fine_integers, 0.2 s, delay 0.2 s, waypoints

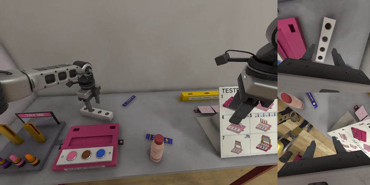R 320 -310 252, 0 0 -100, 79 -62 0, 56. L 590 169 78, 0 0 -100, 92 -40 0, 56. Base. Camera 126 -10 493, 79 -9 -60, -12 -99 0
32012,-31016,25246,28248,13730,5,5571,59010,16949,7806,26242,17251,38,5633,0,0,0

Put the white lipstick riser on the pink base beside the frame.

32009,-31083,25247,28291,13666,38,5571,59041,16987,3837,26256,17207,81,5633,-24,-17,1
